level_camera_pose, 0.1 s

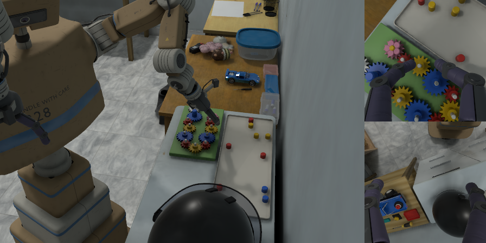R -326 500 545, 0 100 0, 57 0 83, 126, tips 0 -74 146, 0 74 147. L 104 776 1048, 47 85 24, 45 1 -89, 28, tips 0 23 146, 0 -22 147. Base. Camera 856, 0 60 80, 100 0 0
R419625386500600500557500583126t500500500i500500500 L526694512547585524545501411028t500500500i500500500 B500500500

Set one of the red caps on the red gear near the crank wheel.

R418625386 L534700501550585517533500406028i500499500
